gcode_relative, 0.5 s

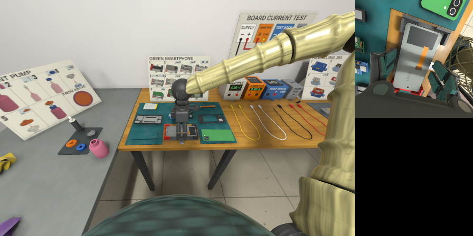R 542 -46 853, -3 0 -100, -100 4 3, 87. Head -3 43. Camera 133 -5 1320, 73 -4 -68, -5 -100 0

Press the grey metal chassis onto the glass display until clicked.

G91 G1 X17.0 Y29.1 Z20.9 A0.1 B0.0 C-0.2 S86.6
